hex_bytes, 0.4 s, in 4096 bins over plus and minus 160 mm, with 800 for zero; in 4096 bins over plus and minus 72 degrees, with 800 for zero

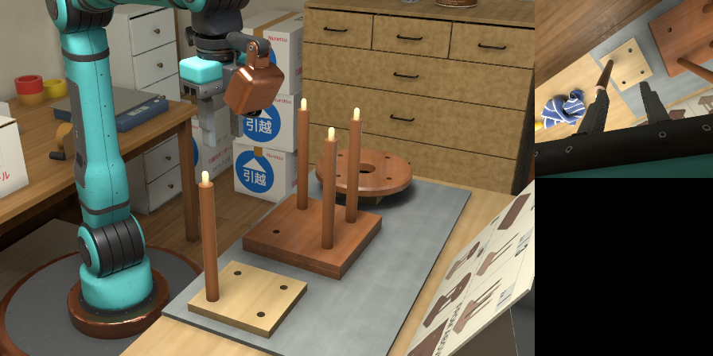R -71 360 878, 0 100 1, 73 -1 69, 44. Camera 659, 0 45 90, 100 1 0

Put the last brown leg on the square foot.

7D46918008038026BC998
